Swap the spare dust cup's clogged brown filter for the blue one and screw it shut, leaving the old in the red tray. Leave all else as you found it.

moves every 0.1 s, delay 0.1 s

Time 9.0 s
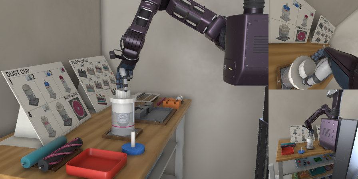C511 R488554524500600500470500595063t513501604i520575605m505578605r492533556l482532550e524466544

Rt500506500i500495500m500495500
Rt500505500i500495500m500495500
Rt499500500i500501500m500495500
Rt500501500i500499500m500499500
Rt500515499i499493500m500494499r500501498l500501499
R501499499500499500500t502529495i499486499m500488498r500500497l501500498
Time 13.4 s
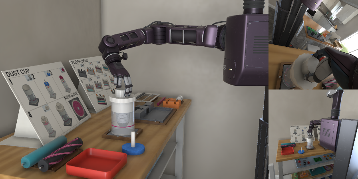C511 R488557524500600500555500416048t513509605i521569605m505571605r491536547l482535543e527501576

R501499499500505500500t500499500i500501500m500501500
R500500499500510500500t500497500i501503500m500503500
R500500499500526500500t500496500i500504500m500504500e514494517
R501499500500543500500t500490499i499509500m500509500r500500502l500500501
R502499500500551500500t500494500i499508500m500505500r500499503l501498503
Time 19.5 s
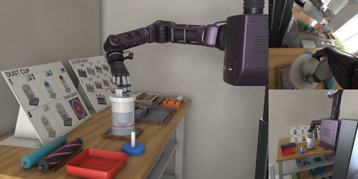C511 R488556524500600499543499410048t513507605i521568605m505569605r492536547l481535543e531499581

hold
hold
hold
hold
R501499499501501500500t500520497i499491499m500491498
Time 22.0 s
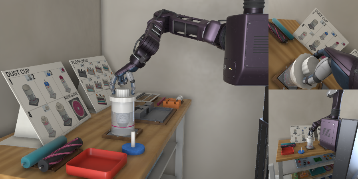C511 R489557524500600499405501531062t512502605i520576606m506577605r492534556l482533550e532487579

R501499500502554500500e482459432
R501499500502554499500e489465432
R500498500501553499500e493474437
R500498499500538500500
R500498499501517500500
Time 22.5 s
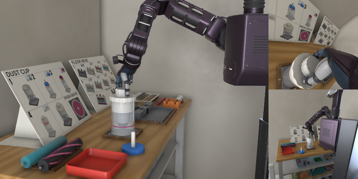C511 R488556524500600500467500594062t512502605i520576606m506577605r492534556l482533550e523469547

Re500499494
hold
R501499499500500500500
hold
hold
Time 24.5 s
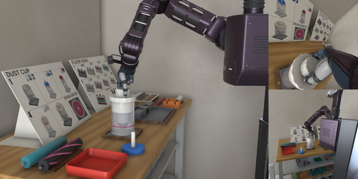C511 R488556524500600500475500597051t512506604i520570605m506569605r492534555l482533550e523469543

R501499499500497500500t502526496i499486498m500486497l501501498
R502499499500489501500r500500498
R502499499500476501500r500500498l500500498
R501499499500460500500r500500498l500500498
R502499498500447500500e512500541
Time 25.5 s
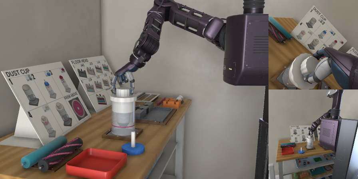C511 R489556524501600500401501517049t513507605i520569605m505568605r492534549l482534544e532477575

R502500499500445501500r499501499l500501500
R502499500499454500500
R501500500499463500500
R499500500499466500500e503506504
R499500500500466500500t500525496r500501499e500523507
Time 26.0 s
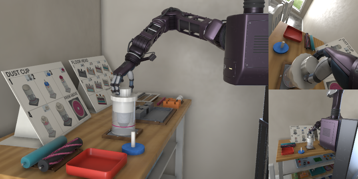C511 R489556524500600500424500435049t513507605i520569605m506568605r491535548l482535543e542484588

R500499500500464500500
R501499500500462500500
R502499499500455500500
R501499498500447500500
R501499498499442500500e470514472
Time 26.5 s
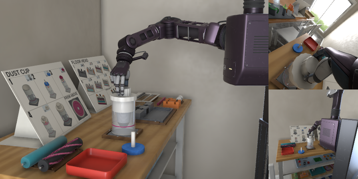C511 R489556525500600501480501402049t512507605i520569605m506568605r491536547l482535543e539495589

R501499498499442500500
R501498498500457500500e477499471
R501498499
R501495500501495501500
R502494500e500492499
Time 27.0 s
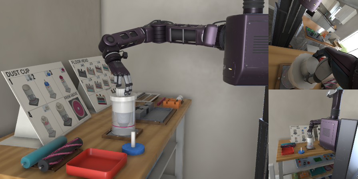C511 R488555524501600499555499416049t512507605i521569605m506568605r491536547l482535543e528499577

Re500493499
hold
R500499499
hold
hold
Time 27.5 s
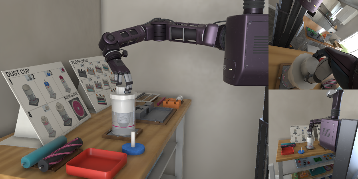C511 R489554524500600500555500417049t512507605i521569605m506568605r491536547l482535543e528497576

R502486499t503525496
R500474501500502500500
R491471513500509500500
R481478527500516500500e507489507
R473488538500519500500e506490505
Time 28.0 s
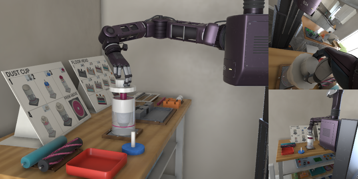C511 R487546526500600500551500414049t513507605i521569605m506568605r491536547l482535543e529494577

R470497543500520500500e502493501
R470509542501520500500e499504499
R473519538501521500500e496513499
R479534530501521500500e497520501
R485546522501520500500
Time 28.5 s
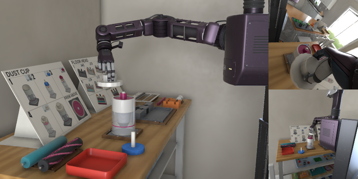C511 R472547547501600499518499402049t513507605i521569605m506568605r491536547l482535543e529494578

R489552517501520501500
R490553515501521501500
R490554515500521501500t500526495e503540503
R491553513500520501500e502541500
R493550510500519501500e503536498
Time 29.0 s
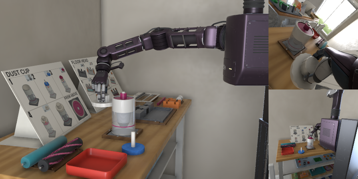C511 R465572557501600499482500402049t513507605i521569605m506568605r491536547l482535543e529509579

R496544506501516501500e503529497
R499532501501511501500e503521498
R501520499501506500500e502516498
R501509499e502509498
Rt503526496e501504499
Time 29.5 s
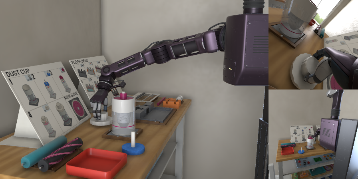C511 R463591560501600500459500409049t512507604i521568605m506568605r491536547l482535543e531522578

R501500498500500501500
hold
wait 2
Rt501513499i499494500m500494499
R501498499t499500500i500499500m500499500
R501497499t500498500i500502500m500502500
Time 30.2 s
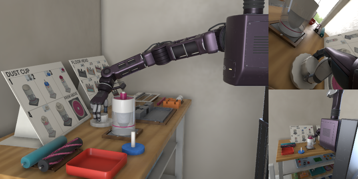C511 R463592560500600500459500409049t513507604i521569605m506568605r491536547l482535543e531523578

R501494499t500496500i500504500m500504500
R502485499t500495500i500507500m500507500r500500501l500500501
R502474499500502500500t500497500r500497503l500498504
R504464496500508500500t501500500i499502500r500498505l500499503
R507458491500514500500t500502500r500499503l501498504e517466525
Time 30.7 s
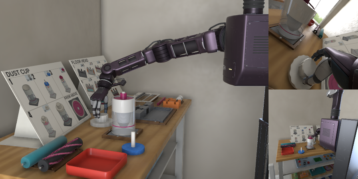C511 R463587560500600500458500409062t512501604i521576605m506575605r491535548l482535544e532519581

R511455486500517500500r500500502l501499503
R513455482500518500500r500500502
R514457480500518500500
R514457480499518500500r500500502l500500501
R515459479499518500500r500500502l500500501
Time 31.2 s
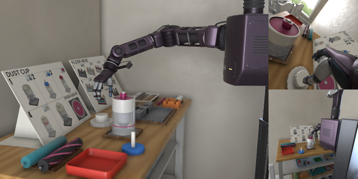C511 R468565554500600501434500425061t513502604i520575605m506576605r491534553l482533549e542502592

R518462476499518499500l500500501
R522473470500518499500r500500501e509482503
R525483464500518499500e504491501
R526492461500518500500
R527497461499518500500
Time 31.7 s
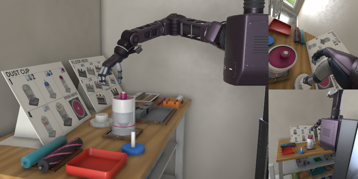C511 R477549540500600501414500449061t513503604i520575605m506576605r492533555l482533550e547490594

R526499463499517500500
R522499468499515500500
R513500480500509500500
hold
hold
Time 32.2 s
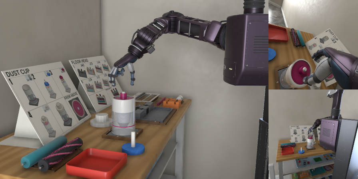C511 R489548524499600500404499472061t513503604i520575605m506576605r492533555l482533550e542488590

R501499500
R501499499
R501504499t500505500i500495500m500495500
R500514500
R500521501t500505500i500495500m500495500
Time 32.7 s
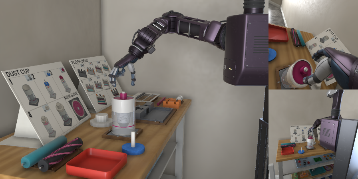C511 R489549524500600500404500472059t513504604i520574605m506575605r492533555l482533550e541488589

R500521500t500505500i500495500m500495500
R501518499t500505500i500495500m500495500e497506499
R501513499t500505500i500495500m500495500
R501508499t500504500i500495500m500495500
Rt500504500i500495500m500495500
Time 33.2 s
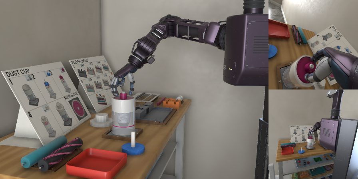C511 R489558525500600500404500472042t513512604i520566605m506567605r492533555l482533550e540492589

R501501499t500504500i500495500m500495500
Rt500504500i500495500m500495500
Rt500504500i500495500m500495500
Rt500504500i500495500m500495500
Rt500504500i500495500m500495500
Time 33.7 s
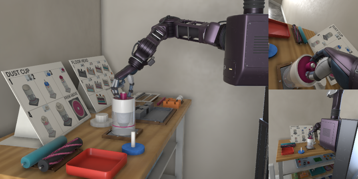C511 R489560525500600500404500473028t513517604i520558605m506559605r492533555l482533550e540493589

Rt500504500i500495500m500495500
Rt500505500i500495500m500494500
Rt500501500i500499500m500499500
R501499499t500506499i500498499m499498499
R501497499t500511497i499496498m499496497r500501498l500500498
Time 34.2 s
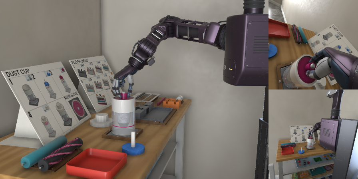C511 R489559525500600500404500473021t513520605i520553606m506553606r492533555l482533550e540493589

R501488499t501513496i499494498m500494497r500500497l501500498
R500479499t501512497
R501472499t501512497i499493498m500493498r500500498l501501498
R500469497500501499500r500500498
R496466490500502499500r500500498l500500498
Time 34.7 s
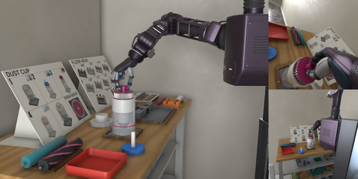C511 R489551525500600500404500473019t513522604i520552605m506553605r492534552l483533547e541490589

R490468481500504500500
R482480467500505500500r500500498l500500498e476481469
R476495456500507500500e466487457
R474509453500507500500e464497453
R477521458500507501500r500501498l500501498e468508456
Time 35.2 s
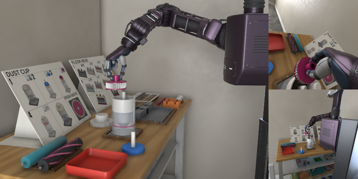C511 R481541511501600500402501481018t513522604i520552605m505553606r492534549l482533545e533481578

R483535469500507501500
R490547480500507501500
R494554487500507501500
R495556489500507501500r500501499l500501500e485536479
R495555489500507500500e488534479
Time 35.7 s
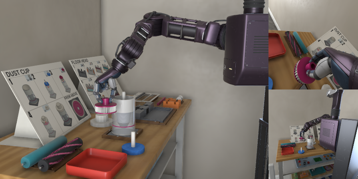C511 R473562498500600500400500493018t513522604i520552605m505553606r492535547l482534543e520491560

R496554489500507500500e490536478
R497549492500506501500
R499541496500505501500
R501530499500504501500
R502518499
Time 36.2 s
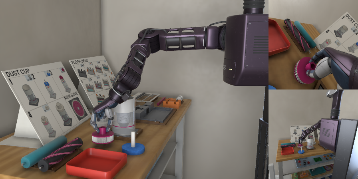C511 R471586495501600500400501504018t513522604i520552605m505553606r492535547l482535543e515508550

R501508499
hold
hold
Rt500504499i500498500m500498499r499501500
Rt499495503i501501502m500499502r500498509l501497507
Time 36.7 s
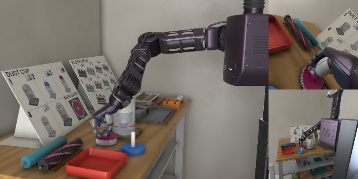C511 R471590494500600500400500505000t514533601i519546603m505546603r492535547l482535543e515512549

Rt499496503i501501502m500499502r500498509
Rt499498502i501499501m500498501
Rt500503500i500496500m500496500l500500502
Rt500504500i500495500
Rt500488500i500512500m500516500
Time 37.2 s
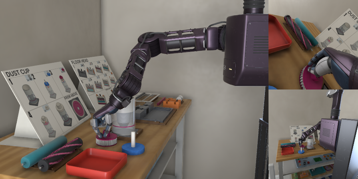C511 R471590495500600500400500505000t513532604i520544605m505543605r492534556l482532550e515512549

Rt500481500i501519500m500522500
R501498499m500519500
R501497499i500511500
R501489500e499490500
R501477500500499500500e500480504
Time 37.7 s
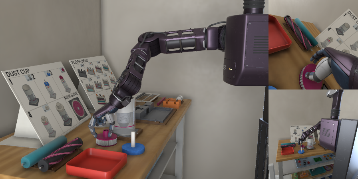C511 R471589495500600500400500505038t513514604i521563606m505565605r492534556l482532550e515512549

R503463502500497500500
R506451507500495500500
R509446512500493500500
R510443514500493500500e514460527
R512446518500493499500e518462528
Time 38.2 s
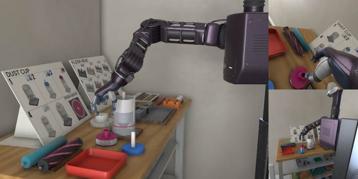C511 R473567498499600500400499497039t513513604i520565606m505565605r492534556l482532550e517498557

R516450523500493499500e523467533
R521461531500493499500e528477541
R526478541501493500500e533489547
R528492545501493500500e537499549
R527498543500493499500e538504544
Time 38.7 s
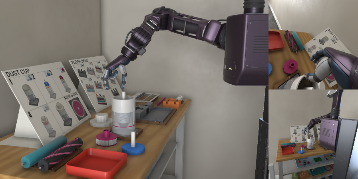C511 R483549514499600500401499485039t513513604i520565606m505565605r492534556l482532550e530485575

R520500531500495499500
R511500515
hold
hold
hold
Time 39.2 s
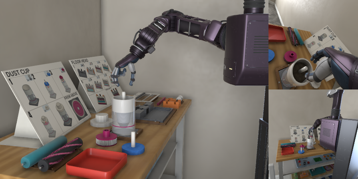C511 R489549525500600500402500480039t513513604i520565606m505565605r492534556l482532550e541486589

R499509499t500505501i500494500m500495500
R498518498
R499522498t500505500i500494500m500495500
R500520498t500505500i500493500m500495500
R501516499t500505500i500493500m500495500
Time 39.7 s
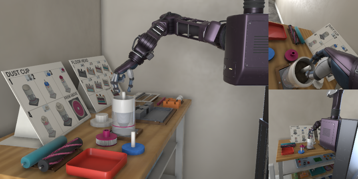C511 R489555525500600500402500480028t513518605i520558606m505560605r492534556l482532550e539489588

R501511499t500504500i500493500m500495500
R501505499t499505500i499493500m500495500
Rt499505500i499493500m500495500
R500500499t500505500i500493499m500495500
Rt500506500i500493499m500495500
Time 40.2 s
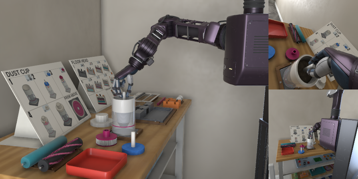C511 R489559525500600500402500480012t512525605i520547606m505552605r492534556l482532550e538492588

Rt500501499i500498499m500495500
R501499499m500495500
Rt501506499i499496499m500499499
R501493499t501512498i499494499m500499499r500500498l500501499
R501484499l501500498
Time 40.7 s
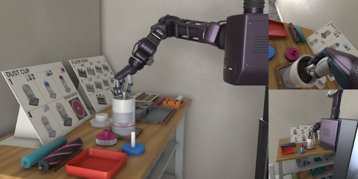C511 R489559525500600500402500480008t512526605i521545606m505548606r492534556l482533550e538492588

R501475499t501509498m500497498r500500497l501500498e506484501
R501470499i498494498m499495498l500500498
R499470491500498500500r500500498l500500498
R495471477500495500500
R491479463501492500500i498495498m500496498r500500498l500501498
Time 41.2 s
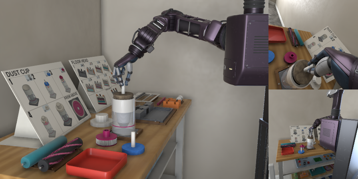C511 R488546523500600500402500478006t512528605i521544606m505548606r492534552l482533547e541486588

R489490452501490500500e474487466
R488501447500490500500e471494461
R488509446500490500500e471501460
R489516448499490500500t502510497r500501499l500501499e472508459
R490522450499490501500i498494498m500495498
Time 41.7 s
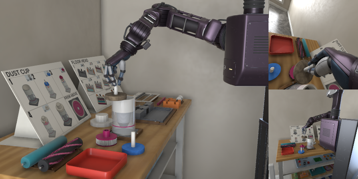C511 R482545499501600501407501462006t512528605i520544606m505548605r492534550l482534545e528481571

R490527452499490501500t503511497r500501498l500501498
R490529454500491501500
R490530454500491500500t502510497i498493497m500494497r500501498
R490529454499490500500e486522458
R490529453499490501500e489523457
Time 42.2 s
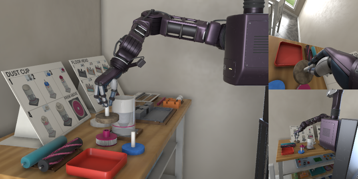C511 R477559475501600501415501447006t512528605i520544606m505548605r492535548l482535543e517490550

R490529453499490501500e492526457
R491528457500491501500e495525457
R491525462500492501500
R494517473500495501500
R498508487499497501500
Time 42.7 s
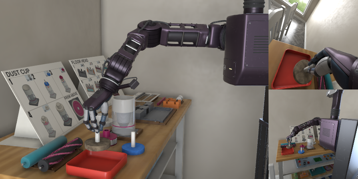C511 R471572453501600501425501434006t512528605i520544606m505548605r492535547l482535543e513502528

R500502497
R500500501t502508498i499495499m500496499
Rr500500501
R501502500m500496498l500499501
R502510498t501508498
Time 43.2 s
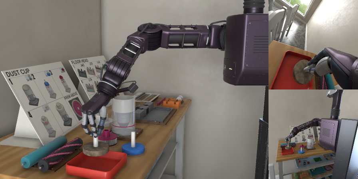C511 R471573452500600500426500433006t512528605i521544606m505548606r492535548l482535543e513504525

R503518496
R503522496
R502520497
R501516499
R501511500
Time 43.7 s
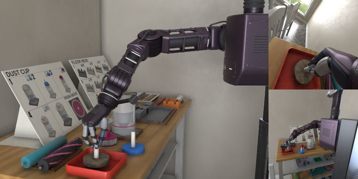C511 R471582451500600500426500433006t512527605i521544606m505548605r492535548l482534544e514510523

R501505500
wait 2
Rt501504499i499498499m500498499
R501499499t501500500i500501500m500499500
R501498499t500498500i500502501m500502500
R501495499t500497500i500506501m500505500
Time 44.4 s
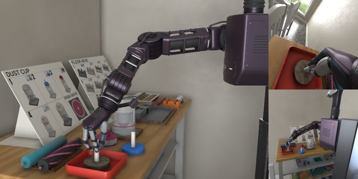C511 R472584451500600500426500433007t512526605i520543606m505548605r492535548l482534544e514513522

R501484500t501492499i499514499m500511499r500500502l500500501
R503474503501501501500t501486499i499519499m500516500r500500503l500500502
R514474516501502501500t501491499i499514499m500511500r500500503l500500503
R526481529500503500500t500496500i500509500r500500503
R534490539500504499500i500503500
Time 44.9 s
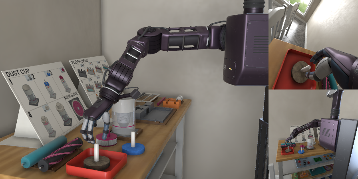C511 R473576453499600501425500434036t512514604i519561606m505564605r492535551l481534546e513507527

R536497542500504499500r500499503l501499503
R537501543500503500500t500501500
R538502542500503500500r500499502e509500545
R535502539501503499500e510500538
R530501533501503499500e510500532
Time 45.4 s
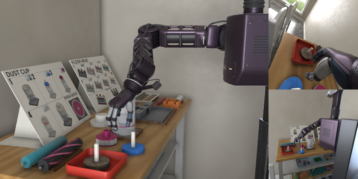C511 R491574474499600500421499439038t512514605i520564606m505565605r492534555l482533550e515504551

R519501520
R508501507
hold
hold
hold
